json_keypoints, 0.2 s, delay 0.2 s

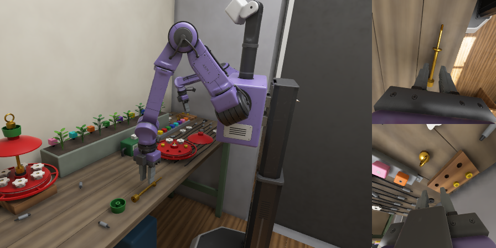R 473 -585 884, -26 -17 -95, 57 -82 -1, 31. L 355 331 861, 0 0 -100, -98 20 0, 28. Base. Camera -5 1071 1381, 26 -91 -33, -95 -30 5
{"right": {"points": [504.4, -564.5, 998.1, 458.9, -563.8, 884.2, 488.1, -605.8, 883.8]}, "left": {"points": [354.2, 330.9, 980.6, 331.2, 335.6, 860.5, 377.9, 326.2, 860.6]}, "base": [0.0, 0.0, 0.000]}

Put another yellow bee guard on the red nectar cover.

{"right": {"points": [512.7, -642.1, 995.2, 467.7, -642.4, 881.0, 497.0, -684.4, 881.1]}, "left": {"points": [354.4, 331.3, 980.4, 331.3, 336.0, 860.3, 378.1, 326.6, 860.4]}}
